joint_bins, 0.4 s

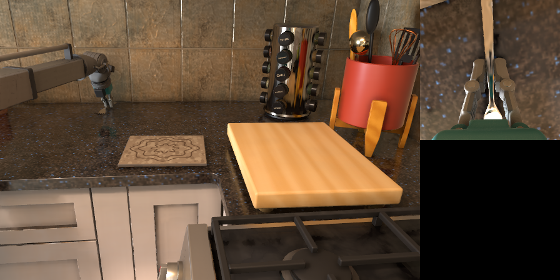R joints -69 211 205 5 -63 -10, 395 922 933, 9 45 -89, 98 -22 -1, 8. Torso joints 606. Camera 636 -370 1309, 11 92 -38, 99 -11 2

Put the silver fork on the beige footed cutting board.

128 128 128 128 128 128 0 159
